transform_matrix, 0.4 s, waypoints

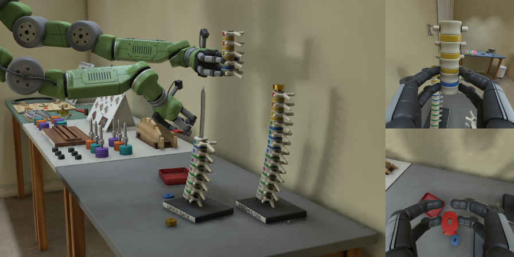R 620 -89 205, 59 44 -68, 52 -85 -9, 11, tips 18 -18 128, 18 9 126, -18 20 130, -18 -22 131. L 702 -257 404, 30 -95 -10, -95 -30 0, 29, tips 19 22 146, 18 -23 146, -18 -23 145, -18 23 146. Base. Camera 213 -1712 520, 25 95 -19, 97 -26 -1
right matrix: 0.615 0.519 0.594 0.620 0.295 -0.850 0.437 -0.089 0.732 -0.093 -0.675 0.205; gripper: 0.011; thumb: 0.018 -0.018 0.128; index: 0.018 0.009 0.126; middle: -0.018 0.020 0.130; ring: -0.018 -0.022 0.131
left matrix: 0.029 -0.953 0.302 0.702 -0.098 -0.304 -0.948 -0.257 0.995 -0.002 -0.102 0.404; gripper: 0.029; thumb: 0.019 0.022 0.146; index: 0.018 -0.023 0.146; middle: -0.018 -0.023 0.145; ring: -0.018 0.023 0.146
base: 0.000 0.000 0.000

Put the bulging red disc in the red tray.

right matrix: 0.664 0.449 0.598 0.642 0.308 -0.893 0.328 0.028 0.681 -0.034 -0.731 0.110; index: 0.018 0.010 0.126; middle: -0.018 0.009 0.125; ring: -0.018 -0.009 0.125
left matrix: 0.029 -0.953 0.302 0.702 -0.097 -0.303 -0.948 -0.257 0.995 -0.002 -0.101 0.404; gripper: 0.014; thumb: 0.019 0.008 0.141; index: 0.017 -0.002 0.138; middle: -0.019 -0.002 0.137; ring: -0.019 0.002 0.138
